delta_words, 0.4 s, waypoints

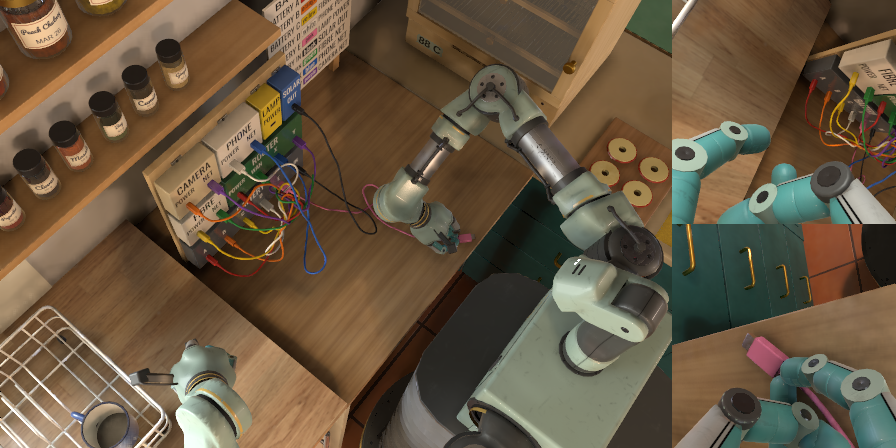R 298 1318 632, 64 77 4, -77 64 -4, 12, tips 0 28 102, 6 3 145, -7 3 145. L -198 1035 289, -27 77 58, -34 -64 69, 29, tips 0 -29 102, 17 -9 146, -17 -9 146. Base. Camera 1333, 2 89 45, 100 -2 0

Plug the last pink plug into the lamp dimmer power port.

R right 1 up 17 tipaway 0 close 12t500500500i491499496m507500497 L right 0 open 1t500500500i500501500m500500500 B500500500
